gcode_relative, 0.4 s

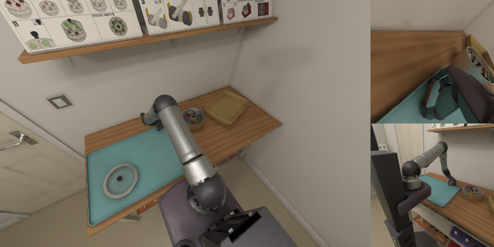R 675 -22 880, 0 0 -100, 41 -91 0, 44, tips 15 6 124, 14 87 125, 6 44 67, -10 41 60, -21 40 54. Base. Camera 11 117 1705, 56 -31 -77, -48 -88 0

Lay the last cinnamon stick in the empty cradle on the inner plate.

G91 G1 X-0.7 Y-32.7 Z60.0 A-0.1 B0.0 C-3.1 S29.5
